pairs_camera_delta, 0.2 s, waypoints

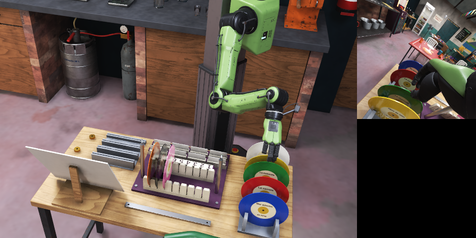R 344 139 1422, -5 86 51, -22 49 -84, 12, tips 15 33 124, 24 60 125, 7 61 126, -10 40 66. Base. Camera 1956, 4 -80 -60

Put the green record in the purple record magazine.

position x=-1 y=+6 z=+4 rotation rx=+0.1 ry=-0.1 rz=+0.0 grip=+1 thumb thumb_x=+0 thumb_y=+0 thumb_z=+0 index index_x=+1 index_y=+0 index_z=+1 middle middle_x=+0 middle_y=+1 middle_z=+0 ring ring_x=+0 ring_y=+0 ring_z=+0 | base forward=+0 left=+0 turn_left=+0.0
